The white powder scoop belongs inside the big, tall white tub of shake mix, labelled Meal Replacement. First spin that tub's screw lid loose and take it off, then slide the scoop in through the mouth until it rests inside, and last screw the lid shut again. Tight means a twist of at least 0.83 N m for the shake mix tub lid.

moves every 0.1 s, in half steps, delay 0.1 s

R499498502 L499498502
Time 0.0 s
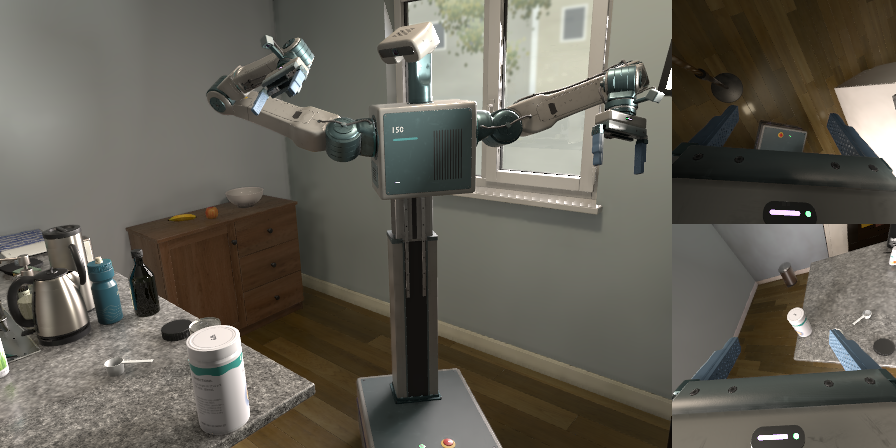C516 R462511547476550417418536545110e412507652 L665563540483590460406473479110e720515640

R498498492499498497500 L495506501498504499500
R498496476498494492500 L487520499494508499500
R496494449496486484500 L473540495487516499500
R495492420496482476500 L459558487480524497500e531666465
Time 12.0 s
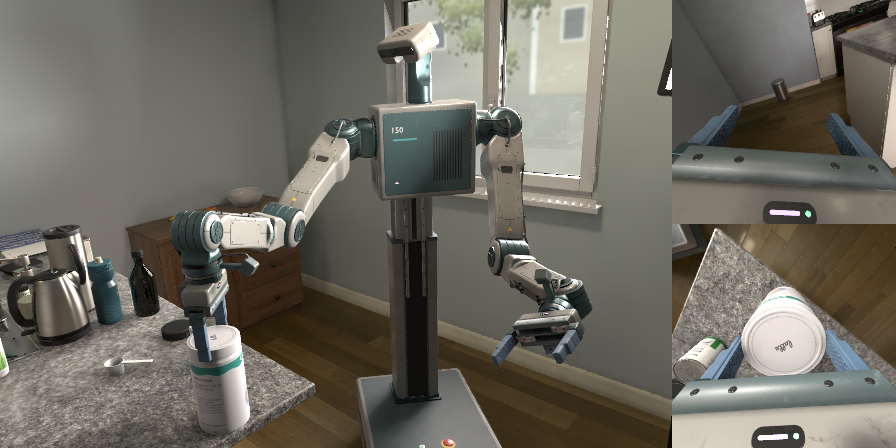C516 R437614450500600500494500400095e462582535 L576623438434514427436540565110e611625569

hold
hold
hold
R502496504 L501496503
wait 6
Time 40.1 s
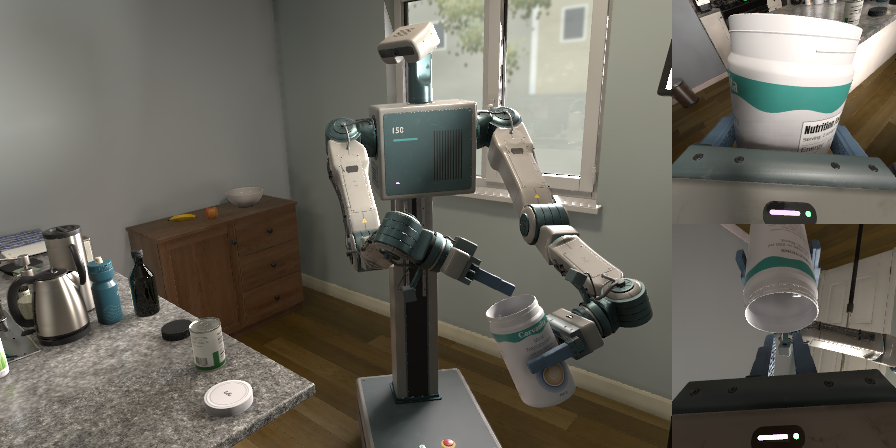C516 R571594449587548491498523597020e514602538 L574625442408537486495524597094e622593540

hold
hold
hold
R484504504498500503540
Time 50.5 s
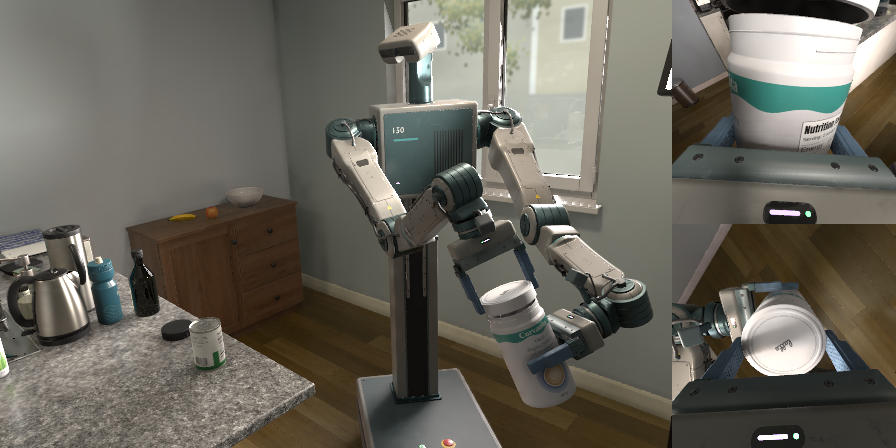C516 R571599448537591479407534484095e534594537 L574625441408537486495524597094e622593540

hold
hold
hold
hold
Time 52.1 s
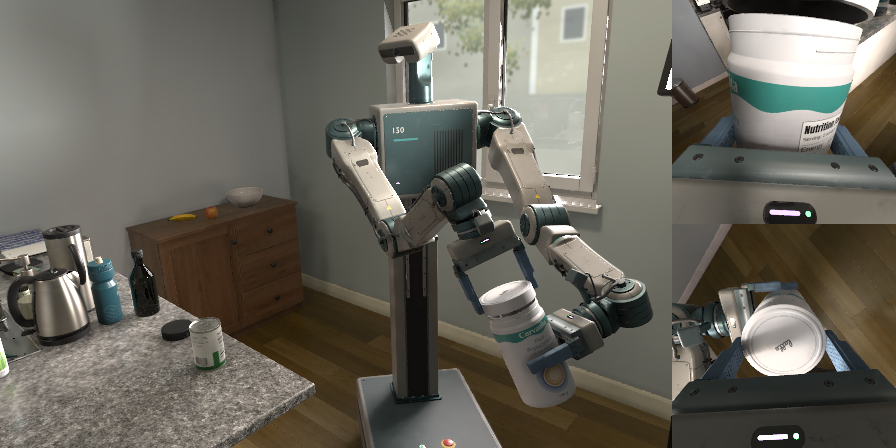C516 R570599448537591479407534484095e534594537 L574625441408537486495524597094e622593540

hold
hold
hold
hold
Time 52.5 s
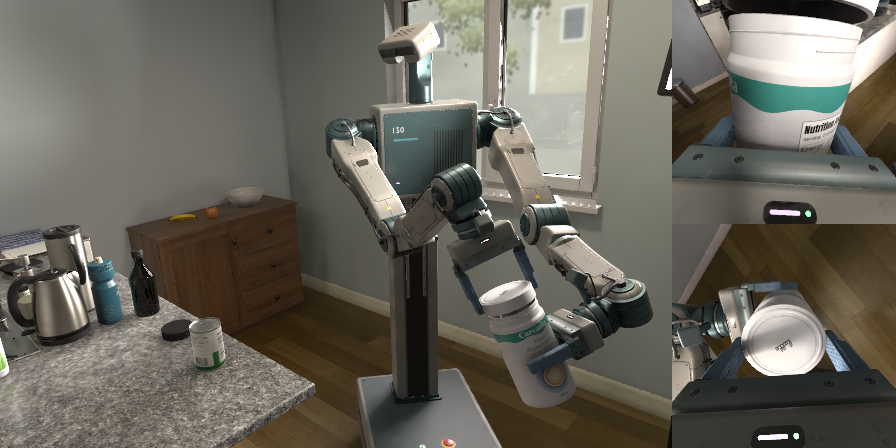C516 R570599448537591479407534484095e534594537 L574625441408537486495524597094e622593540

hold
hold
hold
hold
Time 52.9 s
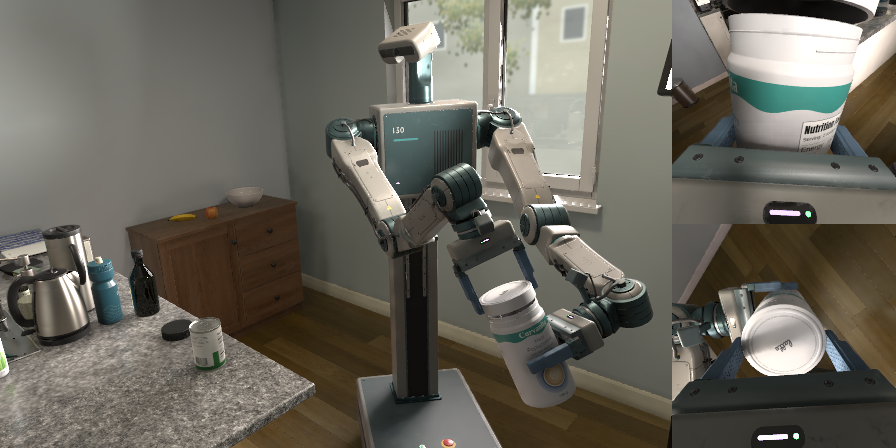C516 R570599448537591479407534484095e534594537 L574625441408537486495524597094e622593540

hold
hold
hold
hold
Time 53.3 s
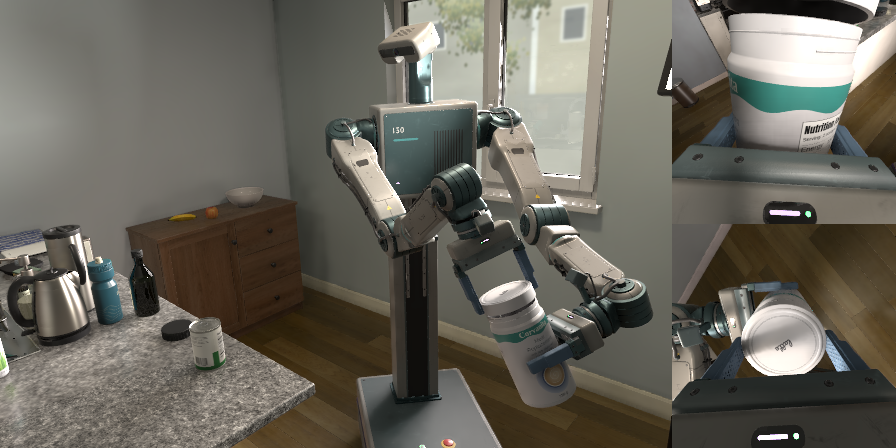C516 R570599448537591479407534484095e534594537 L574625441408537486495524597094e622593540

hold
hold
hold
hold
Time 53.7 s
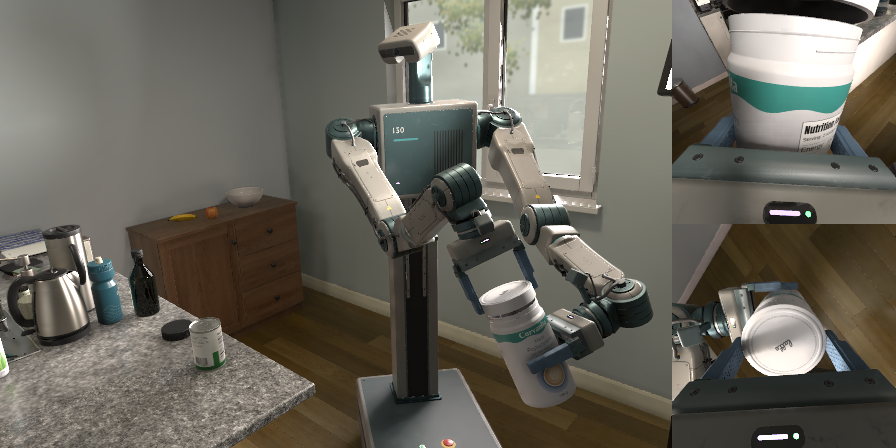C516 R570599448537591479407534484095e534594537 L574625441408537486495524597094e622593540

hold
hold
hold
hold
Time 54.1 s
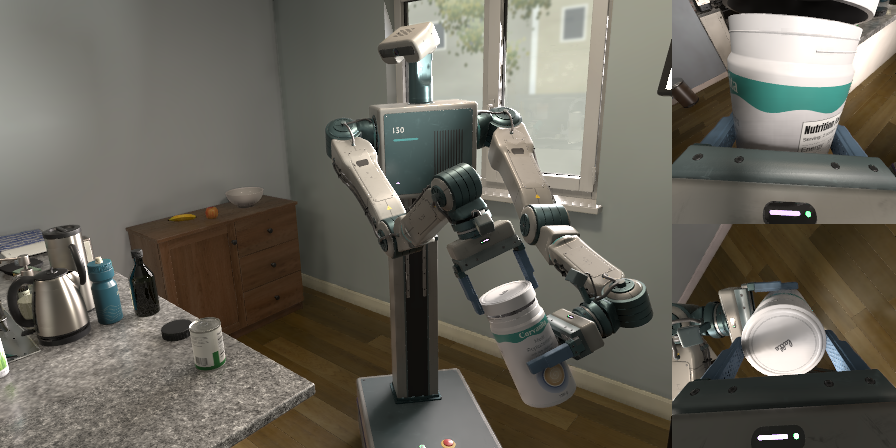C516 R570599448537591479407534484095e534594537 L574625441408537486495524597094e622593540

hold
hold
hold
hold
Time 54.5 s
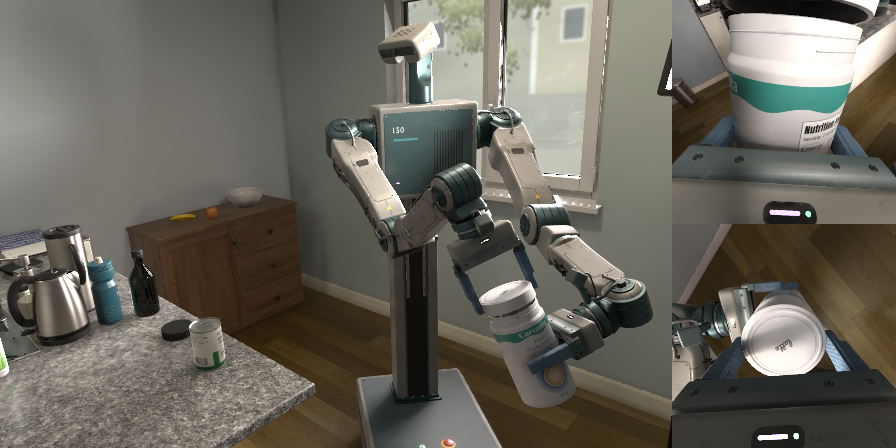C516 R570599448537591479407534484095e534594537 L574625441408537486495524597094e622593540

R501500503
R504504500
R504508500
R505508499
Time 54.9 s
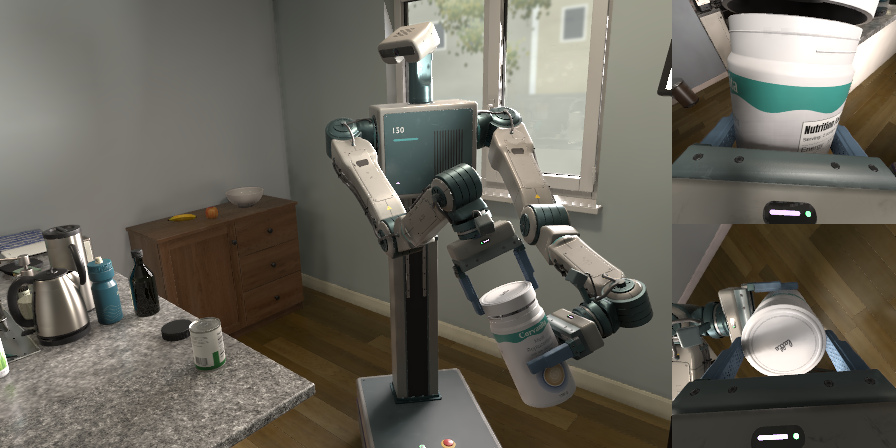C516 R571599448537591479407534484095e534594537 L574625441408537486495524597094e622593540

R504508500
R504508500
hold
hold
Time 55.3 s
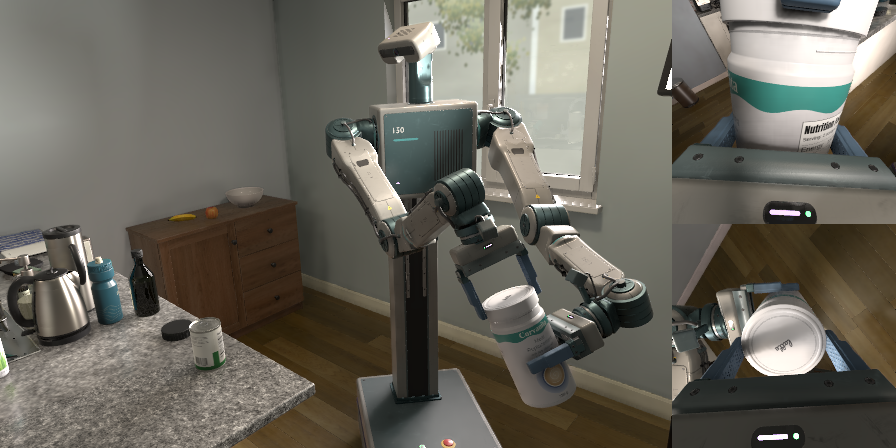C516 R572601447537591479407534484095e534594537 L574625441408537486495524597094e622593540

hold
hold
R501500503
R503504502
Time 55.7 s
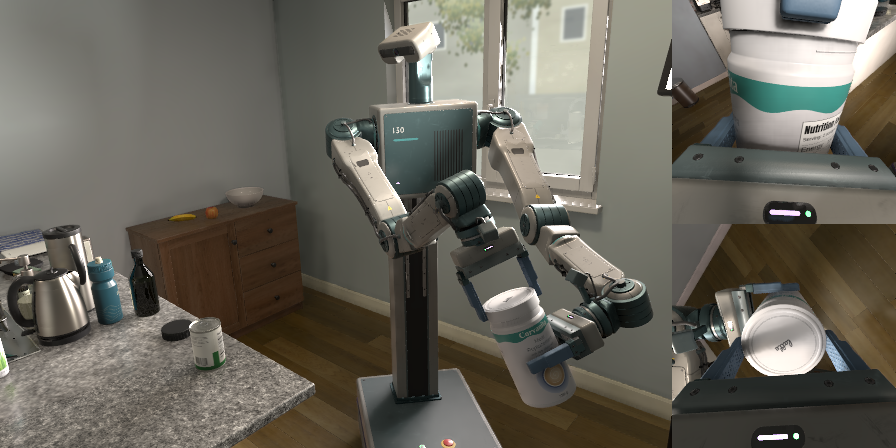C516 R572602447537591479407534484095e534594537 L574625441408537486495524597094e622593540

R503506502
R503506502
R502502501
R501500503501504498500
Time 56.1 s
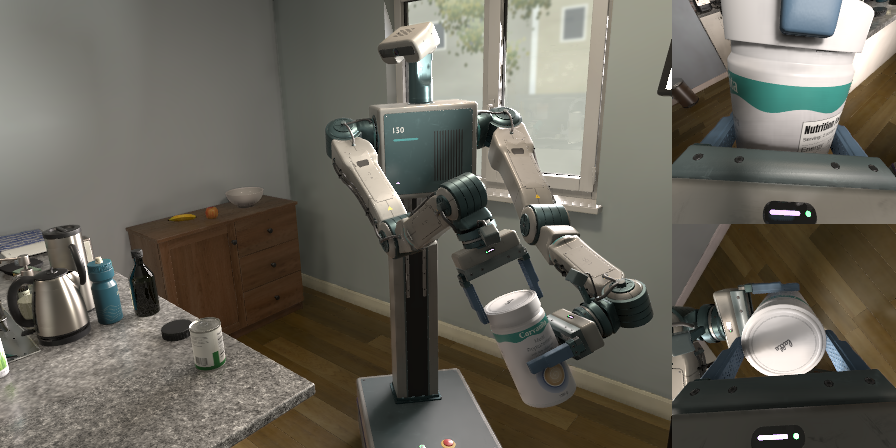C516 R572603447537591480407534484095e535594538 L574625441408538486495524597094e622593540

R501498503508522495500 L498492503499498502500
R501498503518546490500 L498492503497496501500
R501498503529576483500 L498492503496492502500
R501498503540600477500 L498492503496490502500
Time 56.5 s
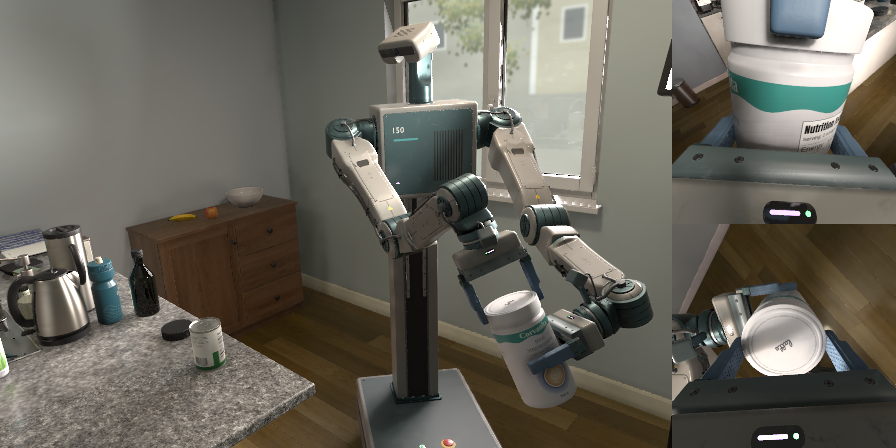C516 R572603447536591479407536495095e535594538 L574625441408537485494524597094e622594541

R501500503544614473500 L498494503495490501500
R499498502547622473500 L497492501493490503500
R499500502548624471500 L497492501493488503500
R499498502550624472500 L499492502493488503500
